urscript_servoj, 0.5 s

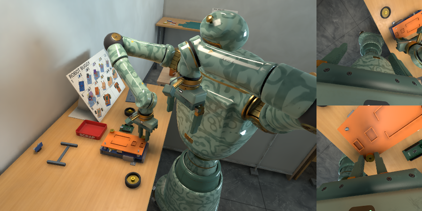R joints 117 26 -127 133 -117 67 -115, 331 -115 79, 0 1 -100, 35 -94 -1, 28. L joints 142 33 -98 121 162 -104 117, 333 103 350, 0 0 -100, 0 -100 0, 110. Torso joints 293. Base. Camera 682 445 728, -49 -66 -57, -84 54 9
servoj([2.0400, 0.4549, -2.2218, 2.3147, -2.0360, 1.1774, -2.0141]) # right
rq_move(191) # right
servoj([2.4854, 0.5755, -1.7081, 2.1150, 2.8282, -1.8186, 2.0425]) # left
rq_move(0) # left
set_torso([0.293])
set_base([0.000, 0.000, 0.0000])

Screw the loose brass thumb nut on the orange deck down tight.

servoj([2.1108, 0.3993, -2.2954, 2.3131, -1.9753, 1.0702, -2.6235]) # right
set_base([0.000, 0.000, 0.0003])
